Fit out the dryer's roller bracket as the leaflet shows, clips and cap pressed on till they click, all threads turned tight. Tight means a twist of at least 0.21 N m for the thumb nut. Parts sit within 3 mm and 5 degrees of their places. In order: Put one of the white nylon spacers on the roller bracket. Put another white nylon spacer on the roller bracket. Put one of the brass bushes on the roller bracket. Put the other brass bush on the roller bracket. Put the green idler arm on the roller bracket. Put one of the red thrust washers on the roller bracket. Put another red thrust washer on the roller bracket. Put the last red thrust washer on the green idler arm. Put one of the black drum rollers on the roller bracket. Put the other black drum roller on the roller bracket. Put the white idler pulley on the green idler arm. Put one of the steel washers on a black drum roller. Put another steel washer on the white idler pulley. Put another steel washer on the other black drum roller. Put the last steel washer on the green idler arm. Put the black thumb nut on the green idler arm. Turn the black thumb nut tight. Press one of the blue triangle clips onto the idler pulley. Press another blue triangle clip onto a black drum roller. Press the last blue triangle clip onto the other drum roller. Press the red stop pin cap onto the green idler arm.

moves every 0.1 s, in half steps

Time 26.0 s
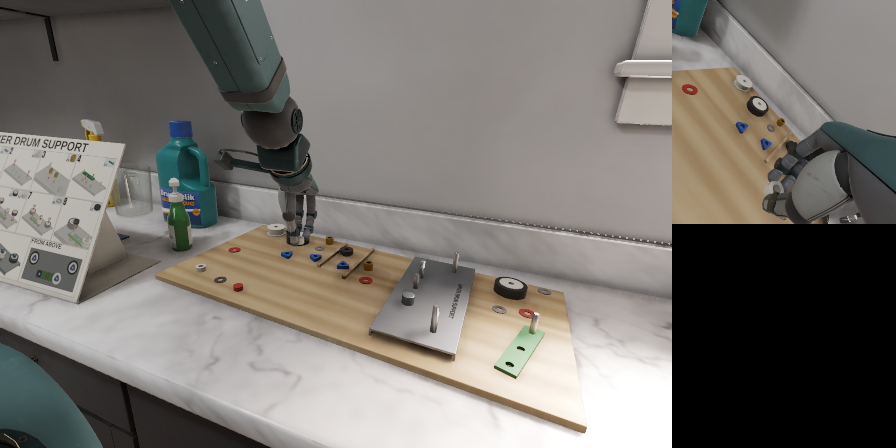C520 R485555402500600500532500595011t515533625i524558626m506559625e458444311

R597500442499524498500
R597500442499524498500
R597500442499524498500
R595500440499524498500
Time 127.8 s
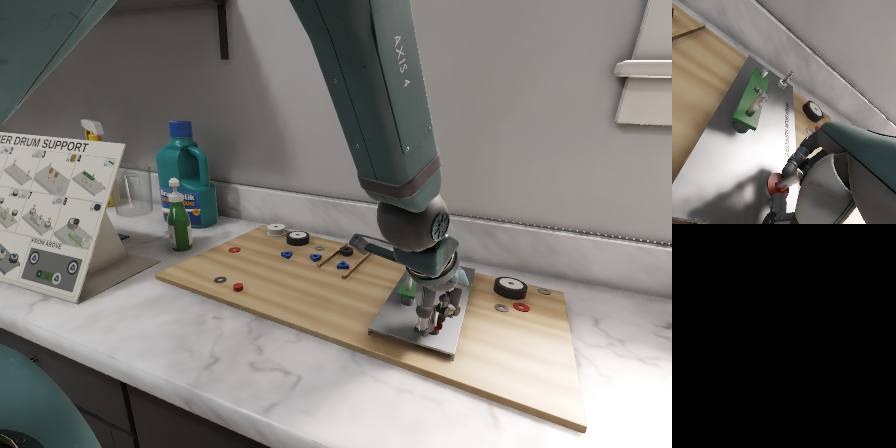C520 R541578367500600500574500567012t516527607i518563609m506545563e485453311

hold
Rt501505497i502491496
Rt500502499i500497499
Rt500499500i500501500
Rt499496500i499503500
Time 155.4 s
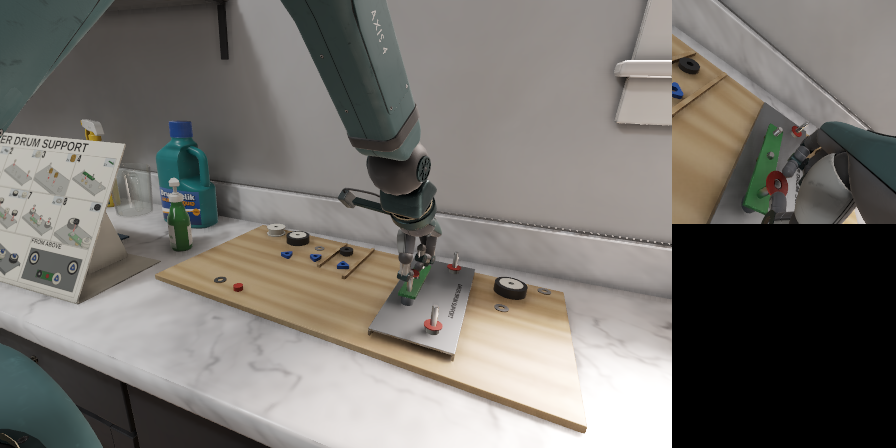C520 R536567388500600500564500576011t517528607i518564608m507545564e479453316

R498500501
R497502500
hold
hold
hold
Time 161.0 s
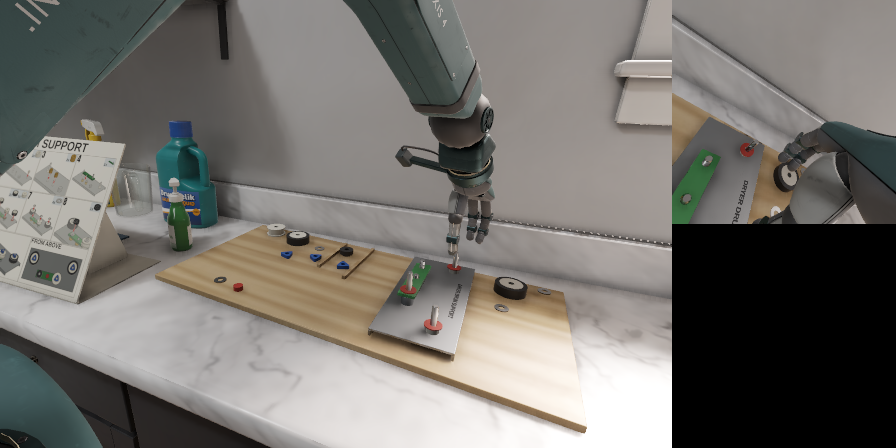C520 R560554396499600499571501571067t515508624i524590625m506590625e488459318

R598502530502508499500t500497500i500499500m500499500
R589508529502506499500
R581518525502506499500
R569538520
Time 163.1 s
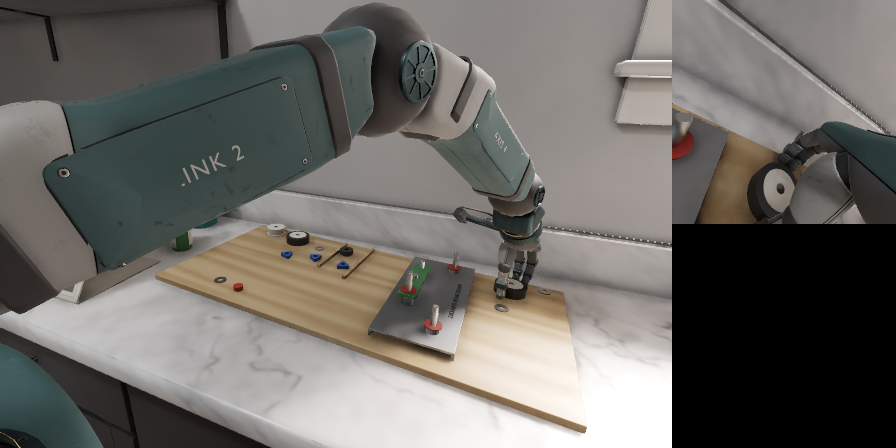C520 R588580405500600500575500566068t515505624i524588625m506589625e507492330

Rt500505500i500495500m500495500
hold
Rt500505500i500495500m500495500
Rt500504500i500495500m500495500
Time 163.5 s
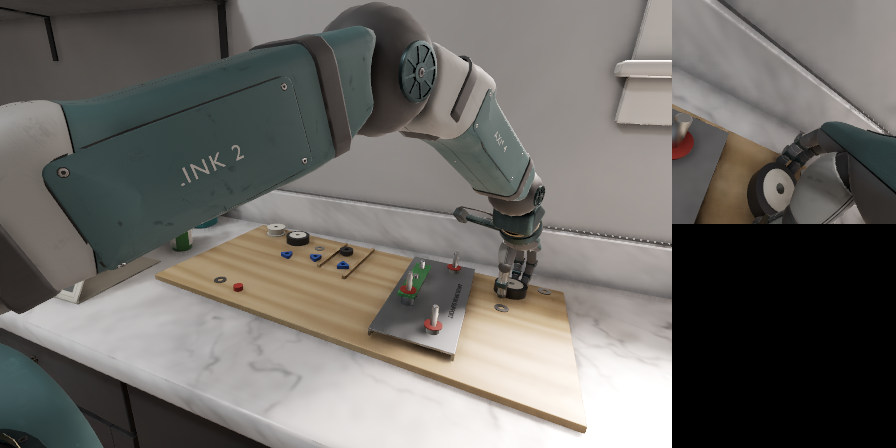C520 R588579405500600500575500566059t515509624i524584625m506584625e507492330

Rt500504500i500495500m500495500
Rt500504500i500495500m500495500
Rt500499500i500499500m500499500
Rt500504500i500499500m500499500
Rt500509499i499497499m500497499
Rt500512499i499496500m500496499
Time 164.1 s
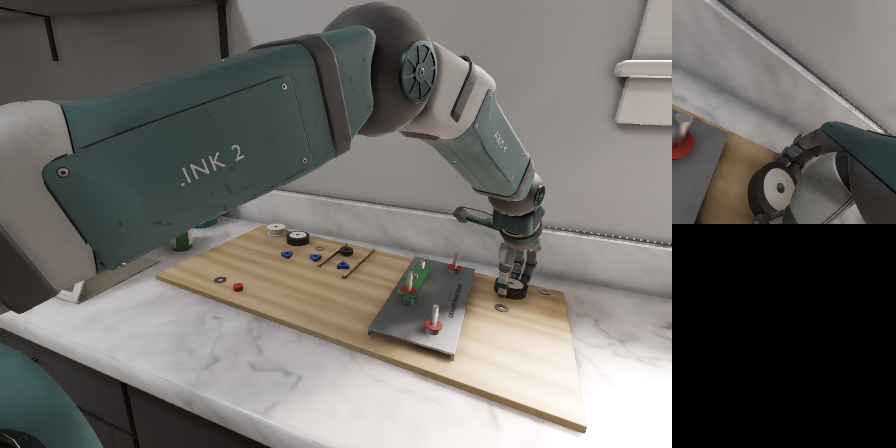C520 R588579405500600500575500566052t515512624i524580625m506580625e507492330

hold
Rt501511499i500494500m500494499
Ri500493499
hold
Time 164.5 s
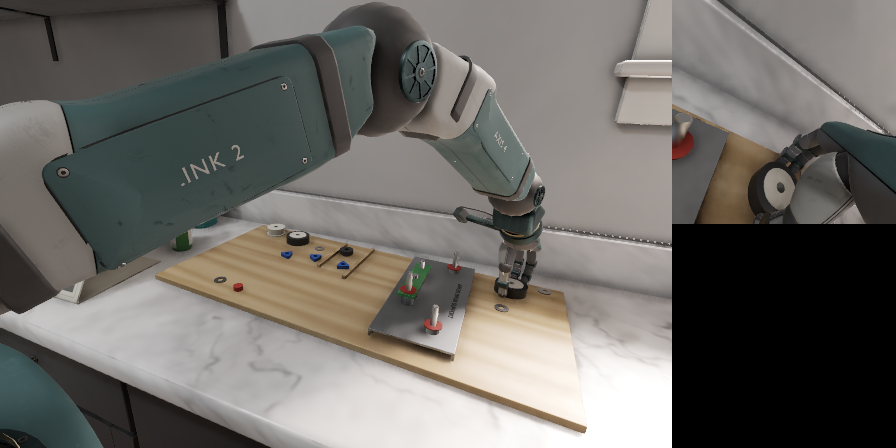C520 R588579405500600500575500566051t515513624i524579625m506579625e507492330

hold
R499486498
R499468498
R498444501
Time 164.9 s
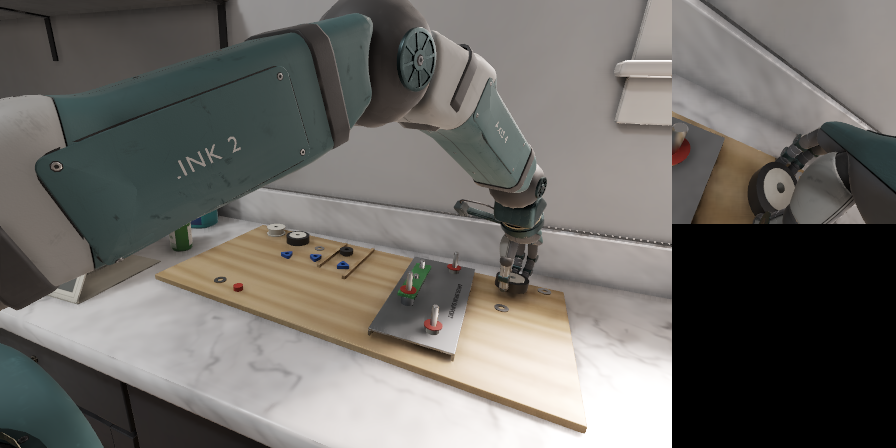C520 R588575405500600500575500566051t515513624i524579625m506579625e507490330

R495424504
R482416509500496500500
R465424517500494500500
R445448530498490501500
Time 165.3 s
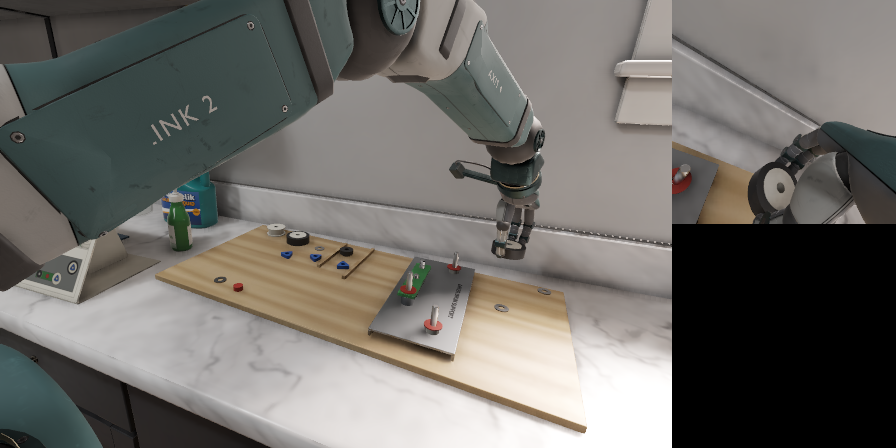C520 R584560407500600500574499567051t515513624i524579625m506579625e502481328

R430470540498488501500
R428488541500488500500
R433500538500490500500
R445520528500492500500
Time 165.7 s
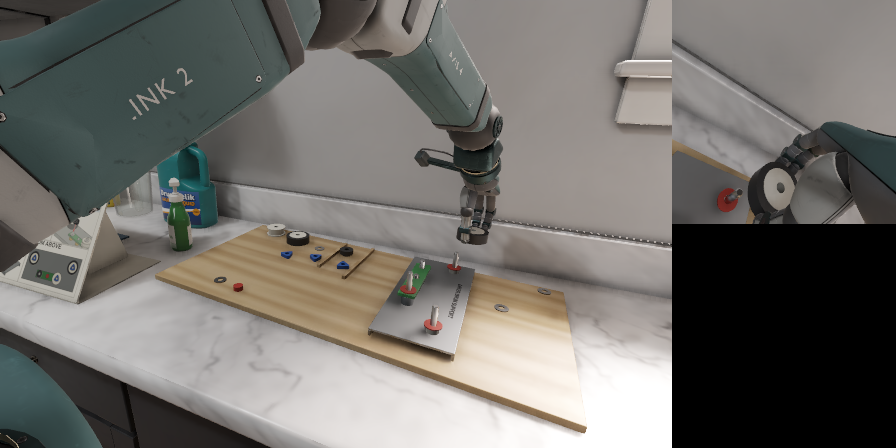C520 R568557416500600500567500574051t515513624i524579625m506579625e496475330

R463534521500494500500
R480534513
R492528503
R497516500500500500500
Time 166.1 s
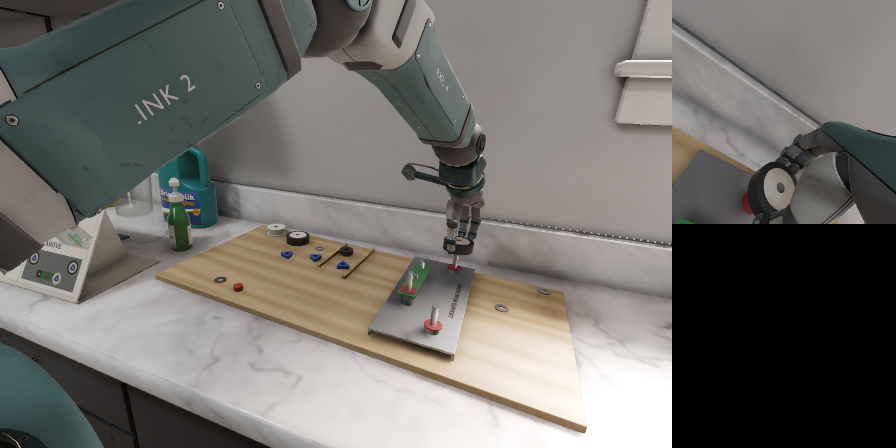C520 R564564418500600500566500575051t515513624i524579625m506579625e494476332

hold
hold
hold
R500502500
R500506500
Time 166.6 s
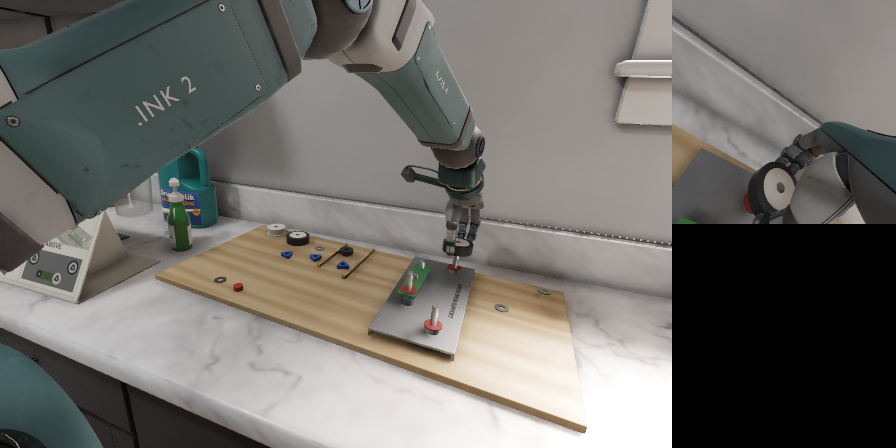C520 R564564418500600500566500576051t515513624i524579625m506579625e495477332

R500506500
R500504500
R500502500
hold
hold
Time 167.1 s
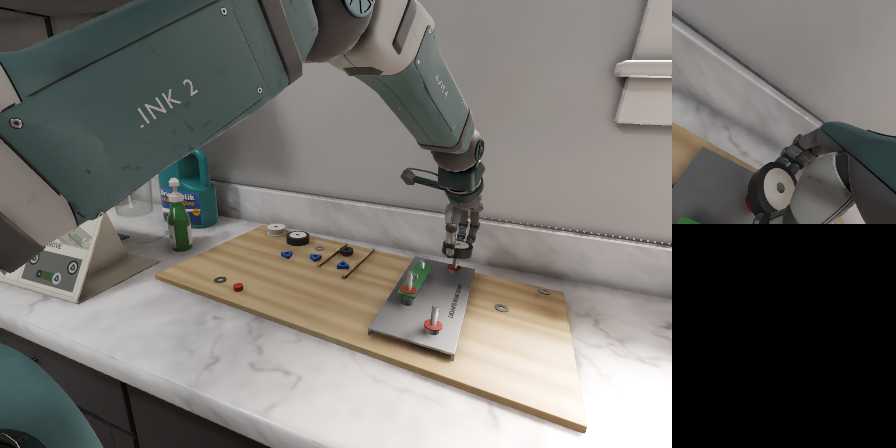C520 R564565418500600500566500576051t515513624i524579625m506579625e495477333

R500508500
R500518500
R500528500
R500532500
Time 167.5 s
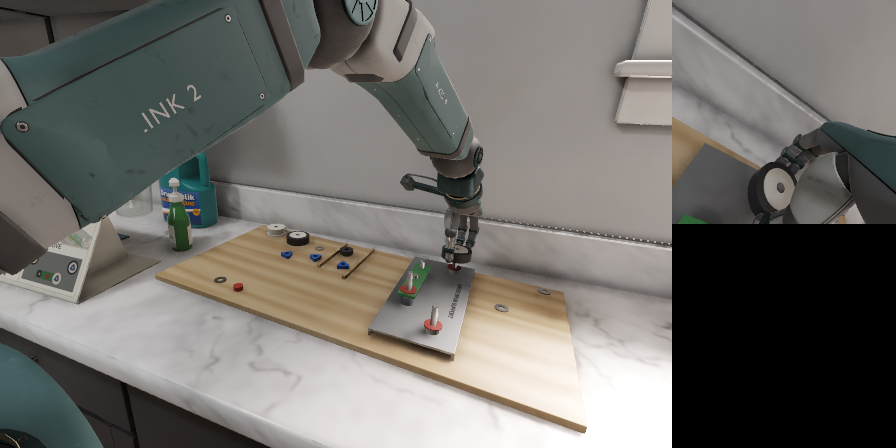C520 R564568418500600500566500576051t515513624i524579625m506579625e495479333

R499528498
R500516500
R500506500
hold
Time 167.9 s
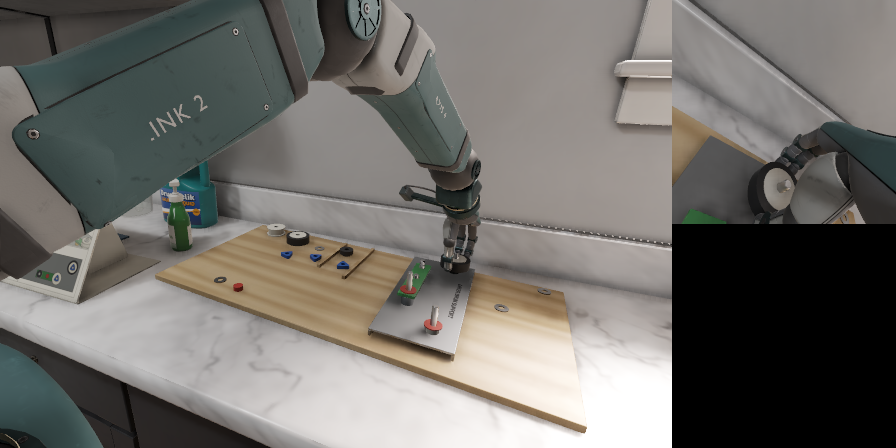C520 R564573418500600500566500576051t515513624i524579625m506579625e496481334

hold
Rt501509499i499496499m500496499
Rt500503500i500499500m500499500
Rt500499500i500501500m500501500
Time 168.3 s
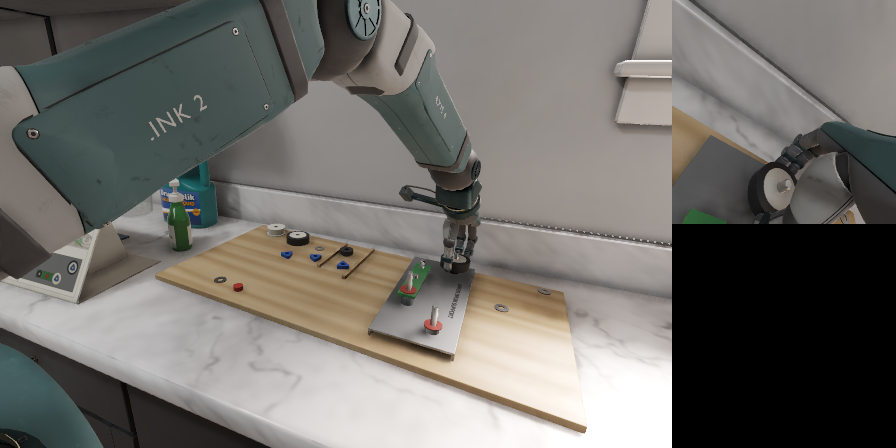C520 R564573418500600500566500576052t515512624i524579625m506580625e496481334

Rt500497500i500503500m500503500
Rt500495500i500505500m500505500
Rt500495500i500506500m500506500
Rt500497500
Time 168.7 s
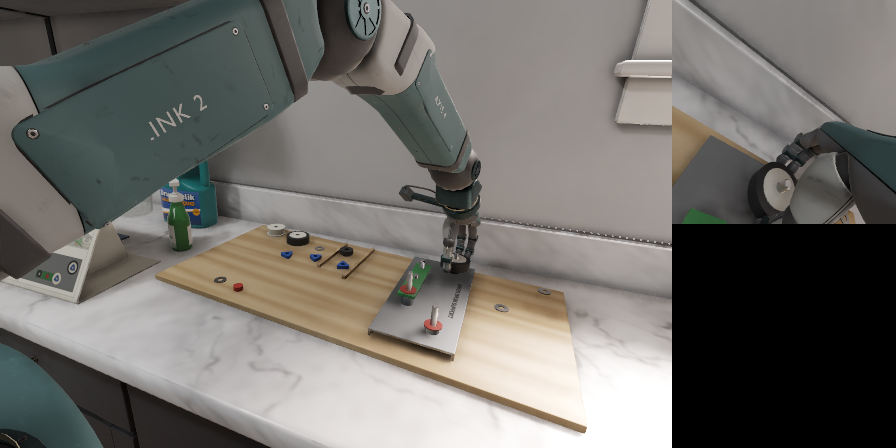C520 R564573418500600500566500576063t515507624i524585625m506586625e496481334

Rt500499500m500502500
hold
R500490500
R500478500t500499500i500502500m500502500
R500460500
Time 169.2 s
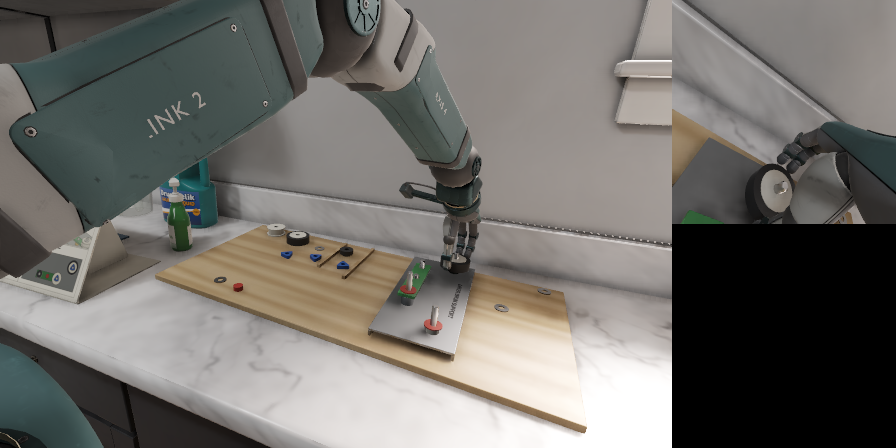C520 R564571418500600500566500576066t515506624i524587625m506587625e496480334

R498444501t500499500
R492442503500498500500
R483448508500496500500
R467466516500494500500
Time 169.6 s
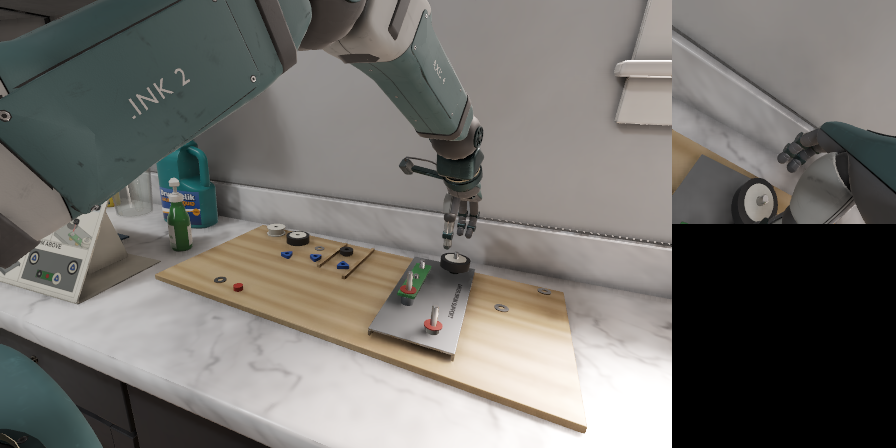C520 R562559419500600500565500576068t515505624i524588625m506588625e493475332

R453482524500492500500
R436494532500490500500
R421498539500486500500
R411500545498484501500
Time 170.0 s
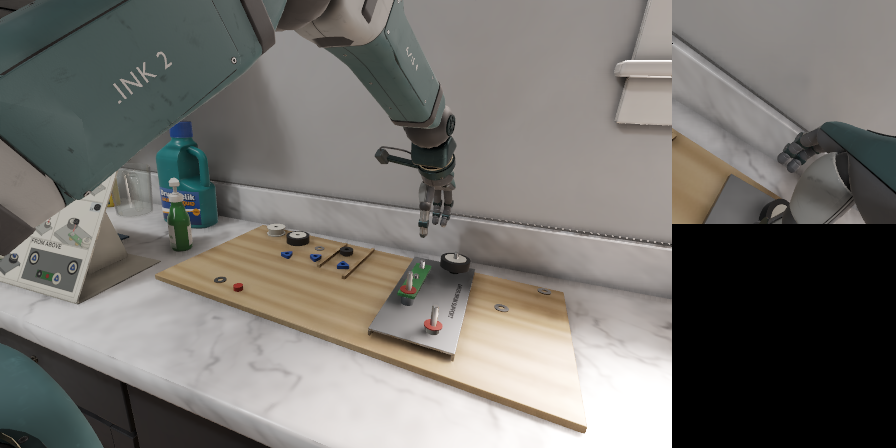C520 R549557426500600500558500581068t515505624i524588625m506588625e487471333

R403498551500484500500
R398500552500482500500
R398500552500482500500
R398500552500482500500
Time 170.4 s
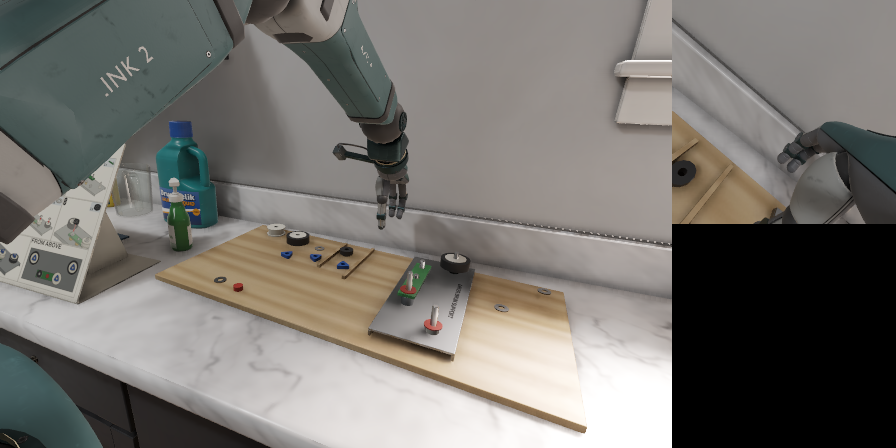C520 R531557435500600500548500588068t515505624i524588625m506588625e479470337

R398500552500482500500
R397500550500482500500
R397500550501484502500
R398500552501484502500
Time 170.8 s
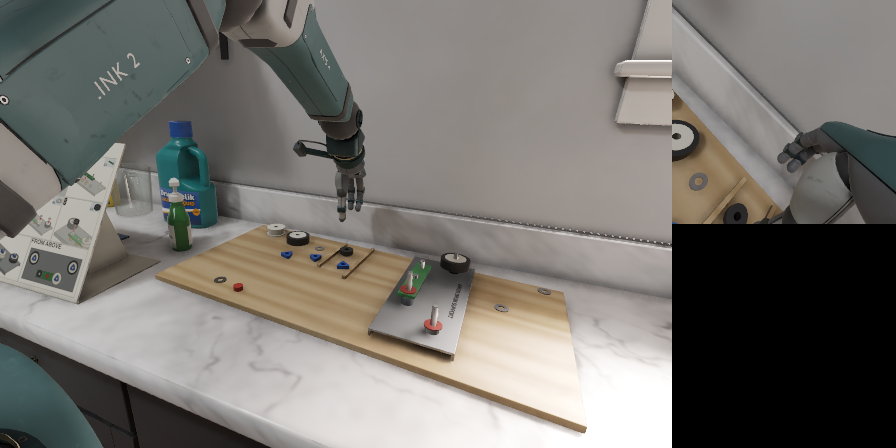C520 R507557447500600500535500594068t515505624i524588625m506588625e471471342

R400500551500484500500
R411504545500484500500
R421508539500486500500
R434524532500490500500
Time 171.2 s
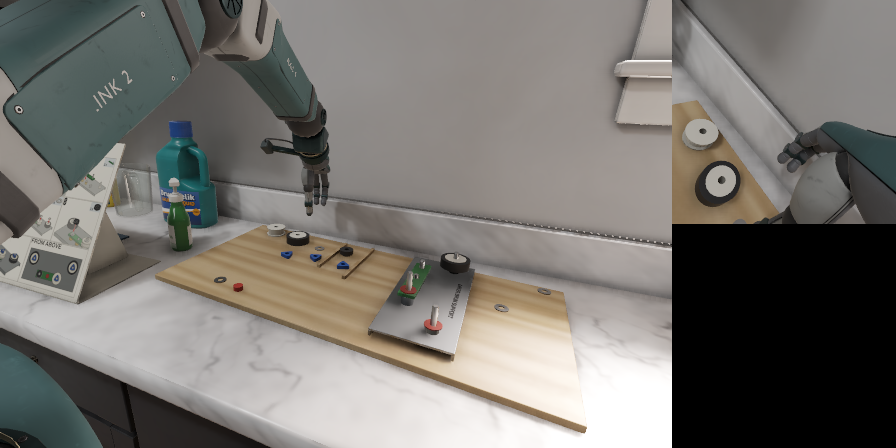C520 R490557456500600500525500597068t515505624i524588625m506588625e464476347

R445540528500492500500
R464554518500494500500
R479560509
R491546505
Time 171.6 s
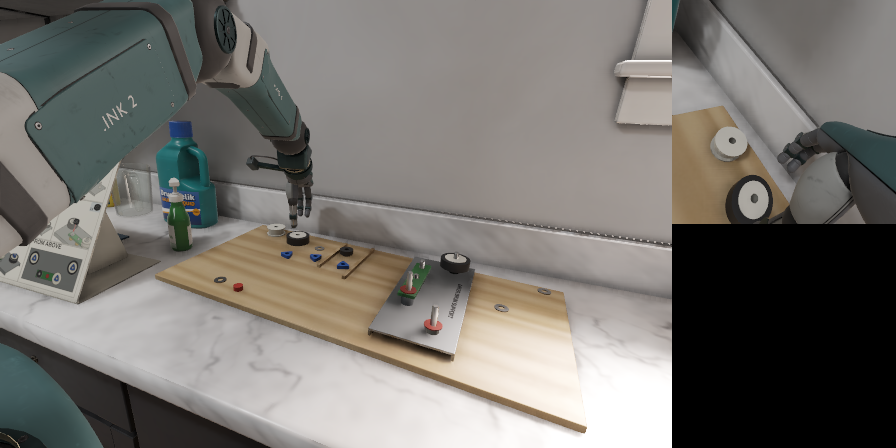C520 R480567461500600499519501598068t515505624i524588625m506588625e462483352

R498530501
R500514500
hold
hold
hold
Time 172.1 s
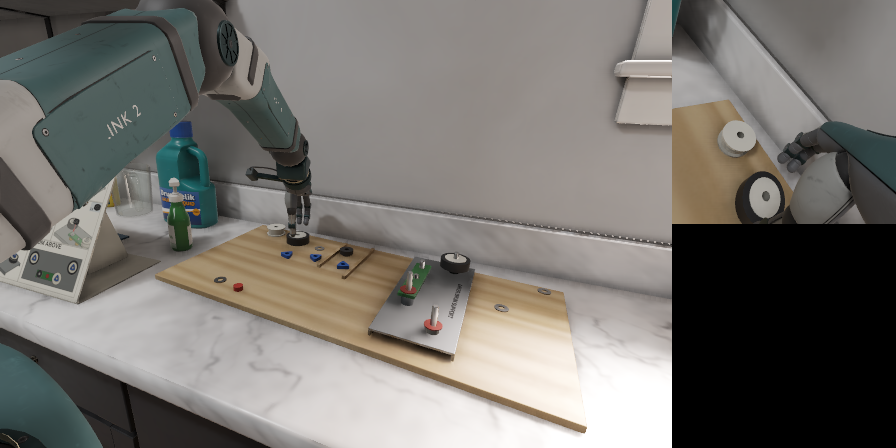C520 R479572461500600500519500598068t515505624i524588625m506588625e462485353

hold
R500508500
R500516500
R500524500
R499528498
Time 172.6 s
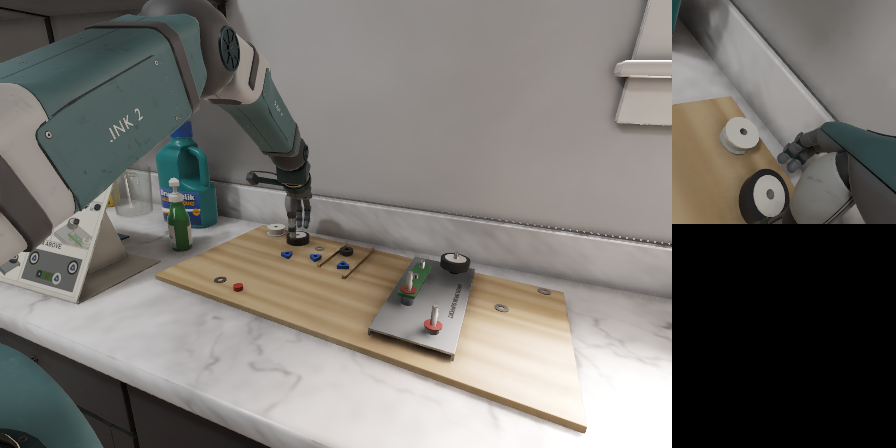C520 R479576461500600500519500598068t515505624i524588625m506588625e462486354

R500524497
R502516499
hold
R500502500
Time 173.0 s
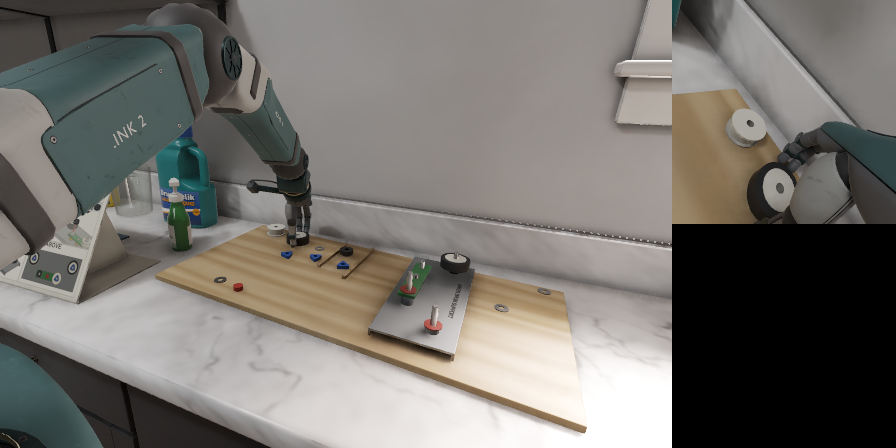C520 R479579461500600500519500598068t515505624i524588625m506588625e462488354

Rt500505500i499494500m500495500
hold
Rt500505500i500495500m500495500
Rt500504500i500495500m500495500
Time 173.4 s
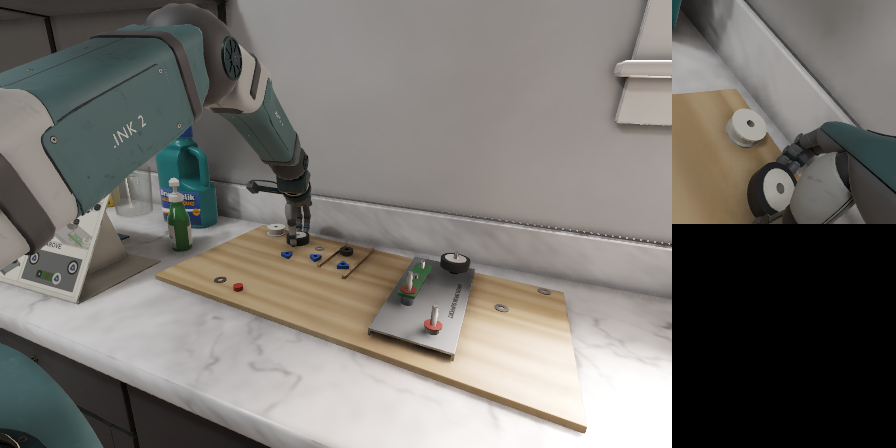C520 R479579461500600500519500598058t515510624i524583625m506584625e462488354

Rt500504500i500495500m500495500
Rt500504500i500495500m500495500
Rt500501500i500499500m500499500
Rt500505500i500499500m500499500
Rt500510499i500497500m500497499
Rt500512499i499496500m500496499
Rt501510499i499495500m500495499
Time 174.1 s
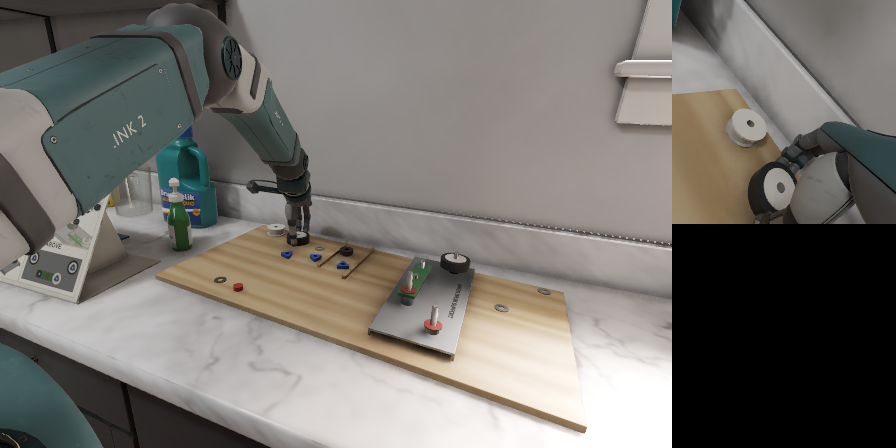C520 R479579461500600500519500598052t515513624i524580626m506580625e462488354

Rt501511499i499493499m500493499
hold
hold
R500490500
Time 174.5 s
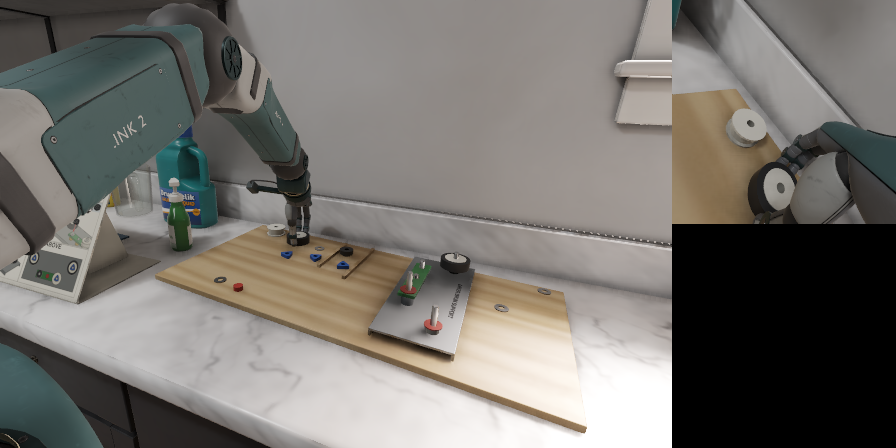C520 R479579461500600500519500598051t515512624i524579625m506579625e462488354

R500476500
R502456499
R505438493
R511426481500502500500
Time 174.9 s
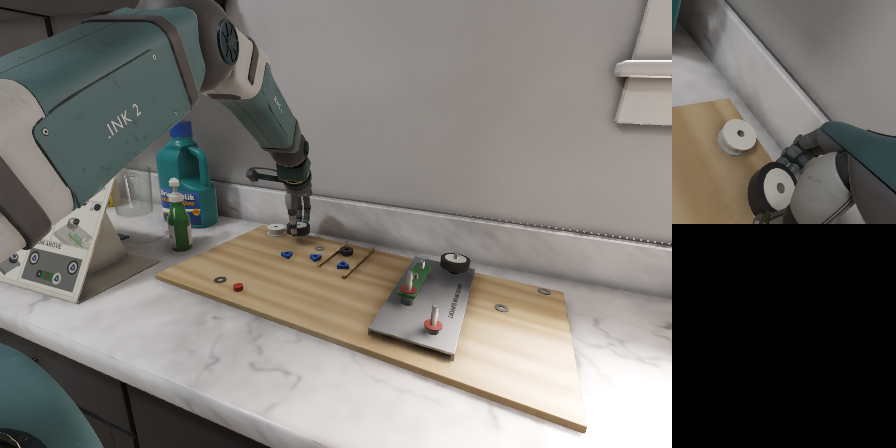C520 R479573461500600500519500598051t515512624i524579625m506579625e462483352

R520420467500504500500
R532432450500506500500
R543450435500510500500
R550472425498512501500
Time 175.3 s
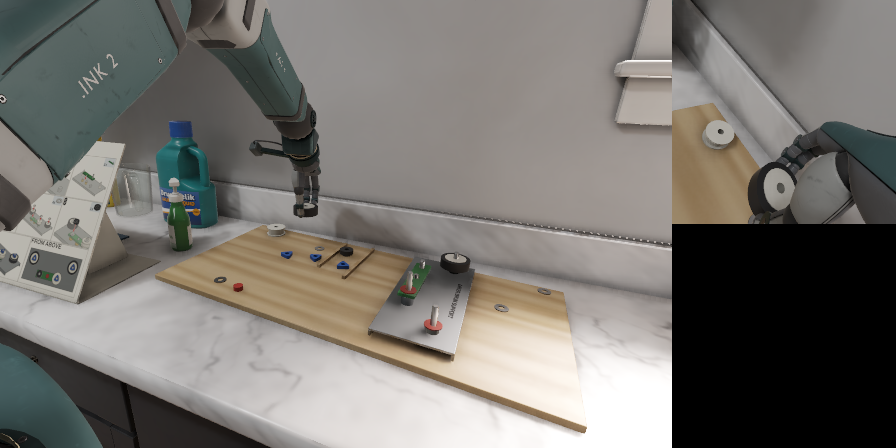C520 R486557451500600501524499597051t515512624i524579625m506579625e463469343

R552488418498512501500
R557496414500512500500
R562498411499514498500
R562500408497514500500
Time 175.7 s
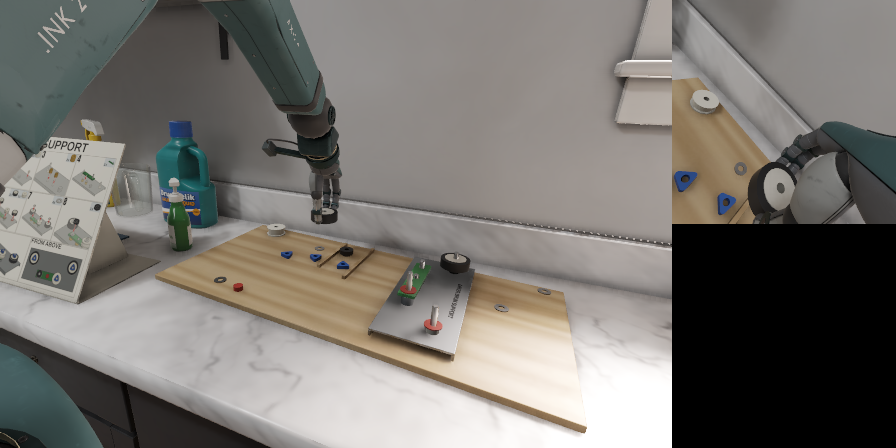C520 R498555432500600501533499594051t515512624i524579625m506579625e466458331

R561500409498516501500
R562500411500518500500
R563500409500518500500
R562498408497518500500
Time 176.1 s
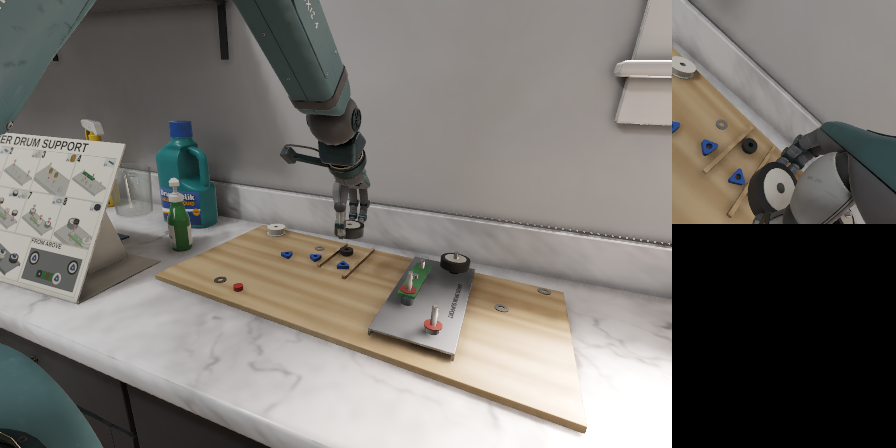C520 R510555413500600501545499589051t515512624i524579625m506579625e469452320

R562498408497518500500
R562500408499518498500
R562500408500520500500
R563500409498522501500
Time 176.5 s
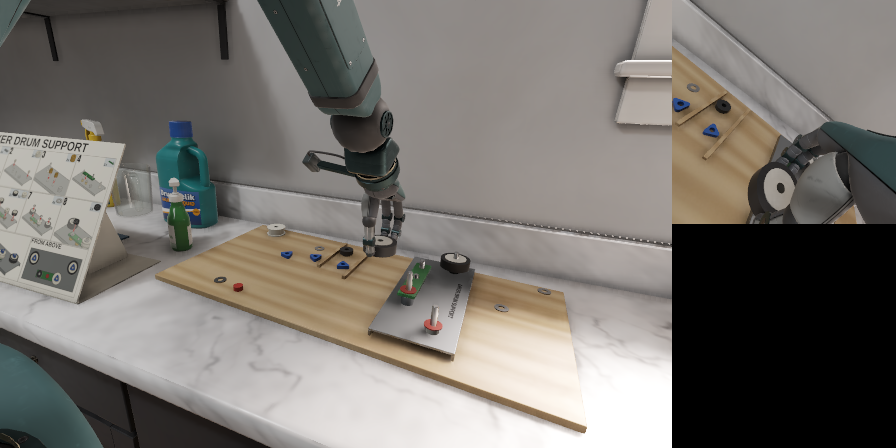C520 R523555393500600501557499582051t515512624i524579625m506579625e470447311

R563500409498522501500
R558500416499520498500
R550500425499516498500
R543506438497514500500
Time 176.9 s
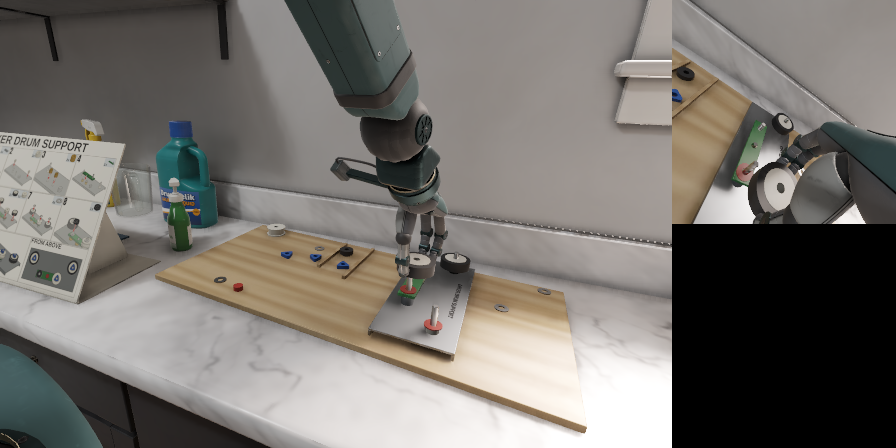C520 R534555376500600501569499573051t515512624i524579625m506579625e472445304

R534514450498512501500
R524528466500508500500
R515536480500504500500
R509534488500502500500
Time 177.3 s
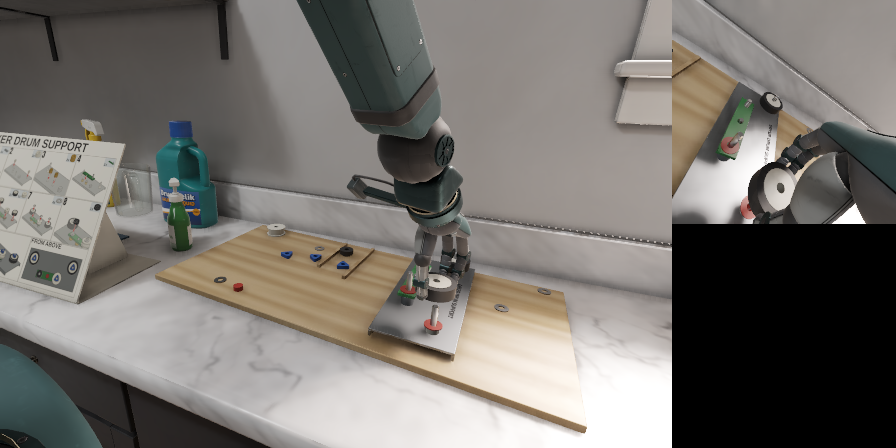C520 R539561368500600500574500568051t515512624i524579625m506579625e475446303

R503524495
hold
R500502500
R500500500500500500500
hold
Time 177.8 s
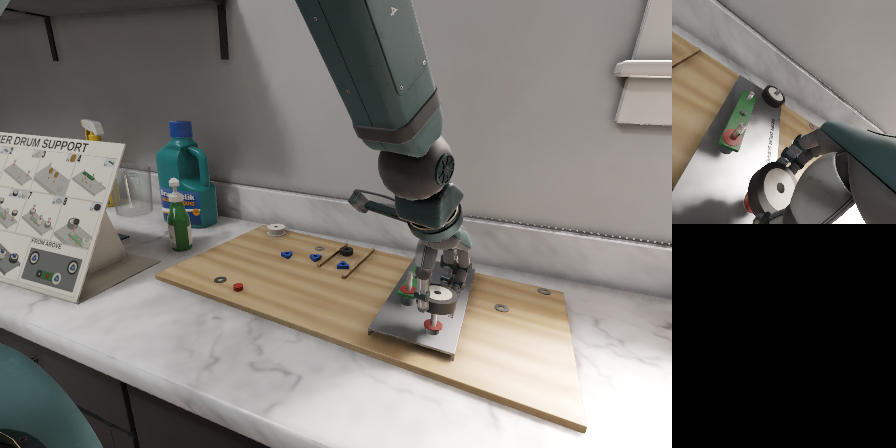C520 R540564368500600500574500567051t515512624i524579625m506579625e477447305

hold
R501502502
R501506502
R501506502
R500506500
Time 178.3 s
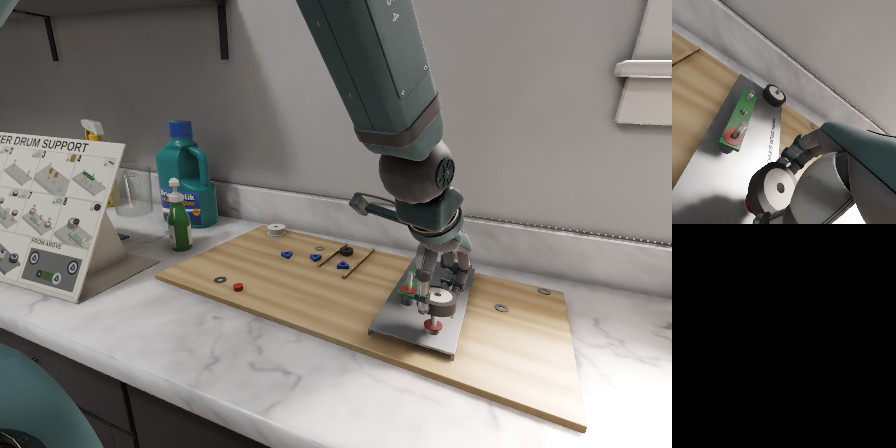C520 R540565368500600500574500567051t515512624i524579625m506579625e477447305

hold
hold
hold
R500508500
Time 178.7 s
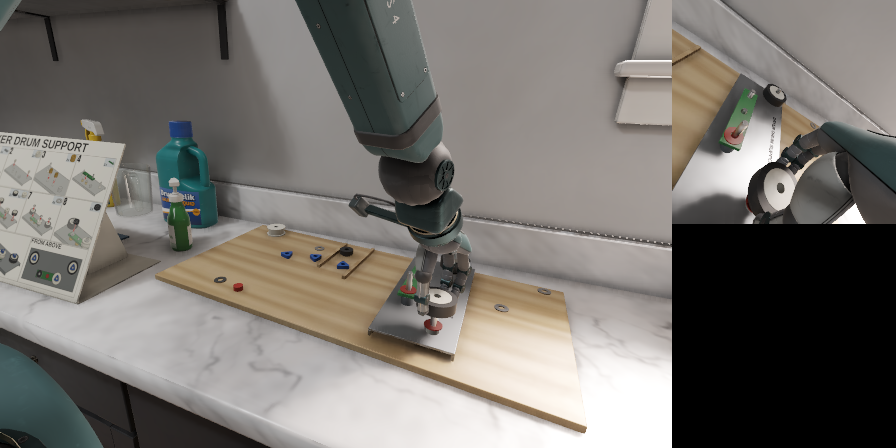C520 R540566368500600500574500567051t515512624i524579625m506579625e477447305

R500518500
R500528500
R500532500
R500526500
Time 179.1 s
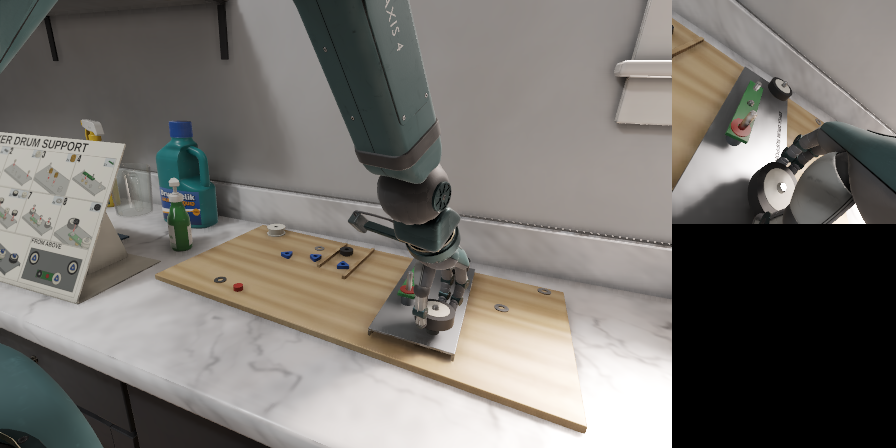C520 R540572368500600500574500567051t515512624i524579625m506579625e480450308

R500516500
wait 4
Rt500509499i500496500m500496499
Rt500503500i500499500m500499500
R500502500t500499500i500501500m500501500
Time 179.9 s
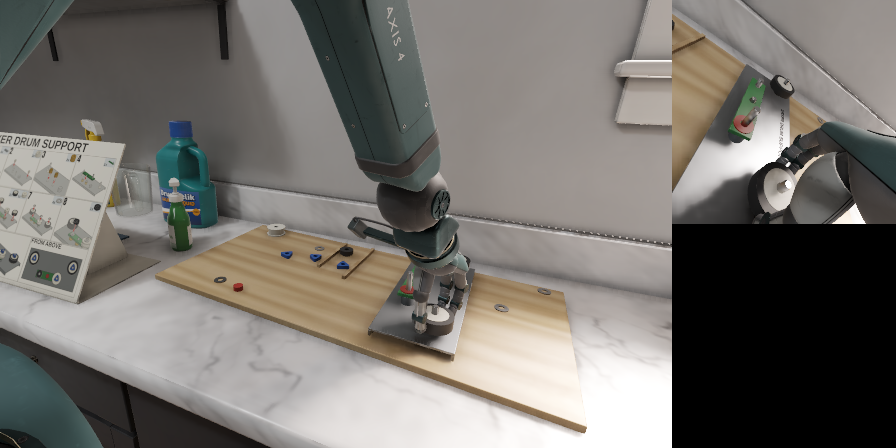C520 R540573368500600500574500567053t515512624i524579625m506580626e481451309

Rt500497500i500503500m500503500
Rt500495500i500505500m500505500
R500500500t500494500i500507500m500506500
Rt500497500i500504500
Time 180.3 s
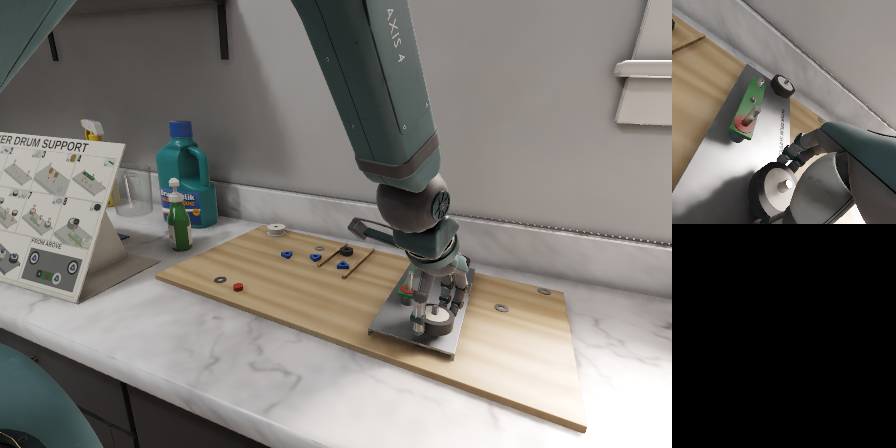C520 R540573368500600500574500567064t515506624i524586625m506586626e482451309

Rt500499500i500502500
R500498500t500501500
R500490500
R500478500
R500460500t500507500i500497500m500496499
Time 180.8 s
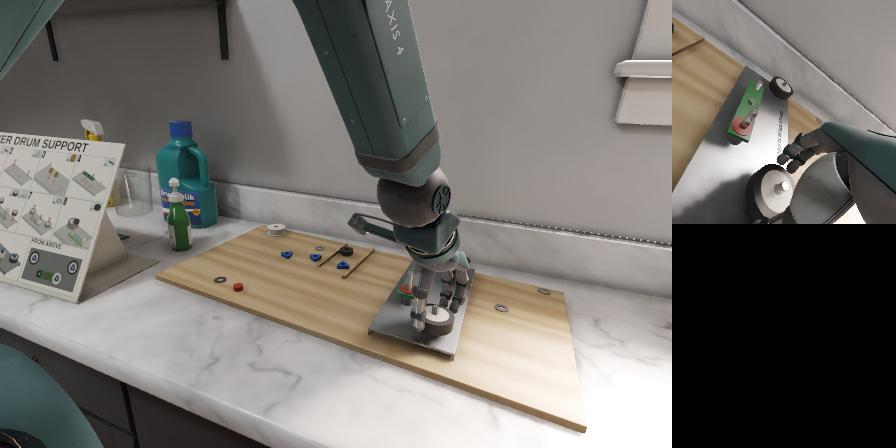C520 R540572368500600500574500567065t515507624i524586625m506587626e480450308

R500444500t500503500m500497500
R495442507500498500500t500510500i500495500m500495500
R488448517500496500500t500499500i500499500m500499500
R478466530500492500500t500498500i500501500m500501500
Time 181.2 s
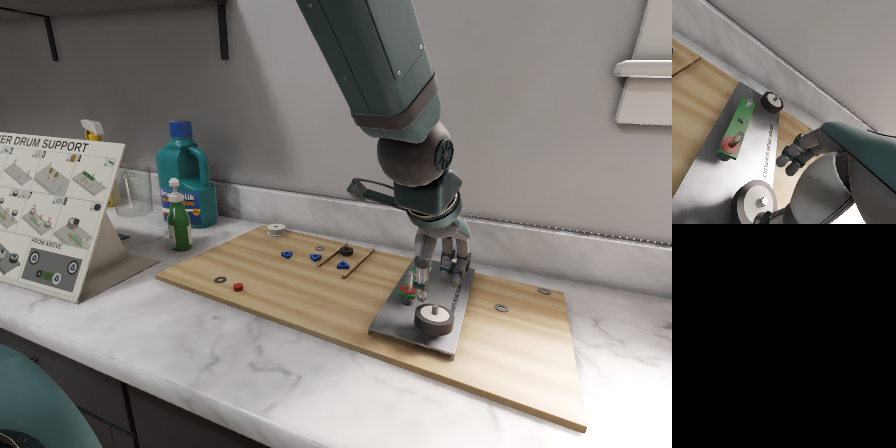C520 R539559369500600500573500569053t515514625i524582625m506582625e474445303

R469482542500488500500
R459494558500484500500
R450498572500482500500
R439500584500480500500
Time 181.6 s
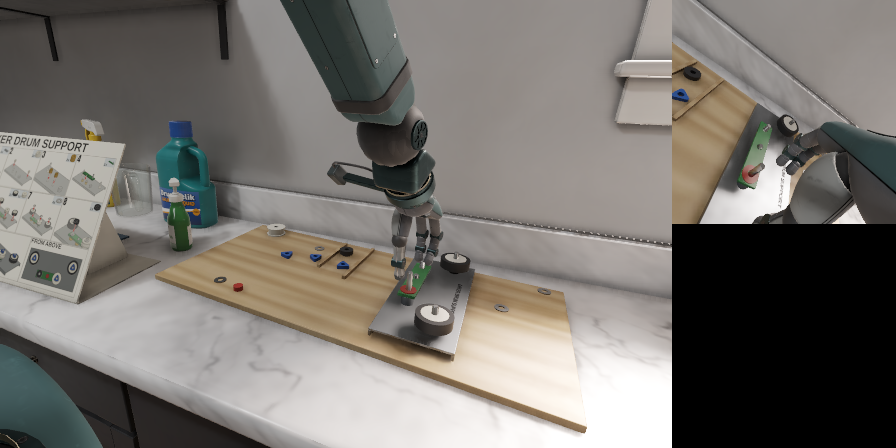C520 R531557381500600500565500576058t515510624i524584625m506584625e472446306

R434500590500478500500
R432500592500478500500
R432500592501480502500
R431500593501480502500
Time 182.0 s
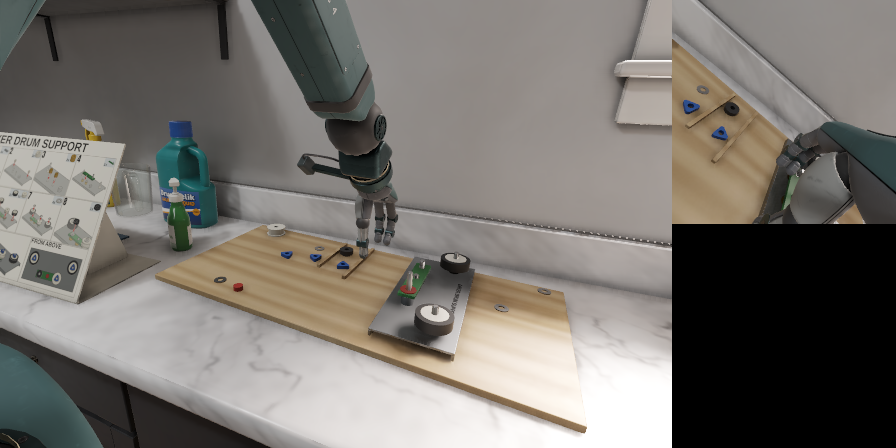C520 R519557398500600499553500585058t515510624i524584625m506584625e470449315

R431500593500480500500
R431500593500480500500
R431500593503482500500
R431500593503482500500
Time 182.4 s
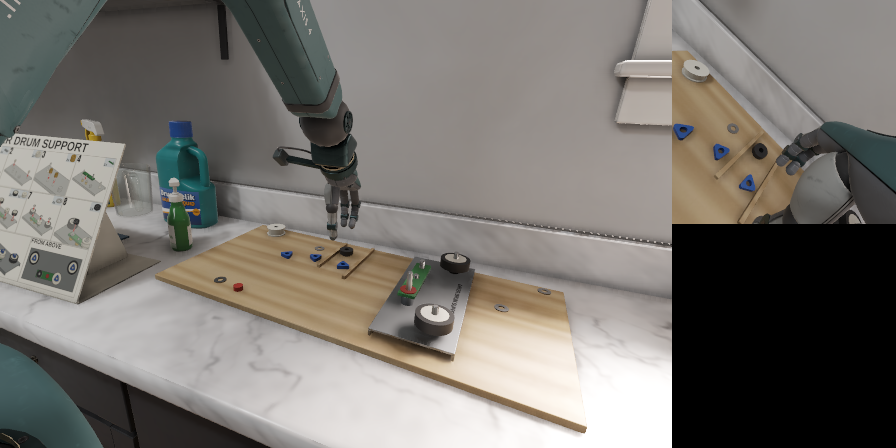C520 R503557420500600500538500592058t515510624i524584625m506584625e467454325

R431500590500484500500
R432500592501484502500
R432500592503484500500
R432500589503486500500
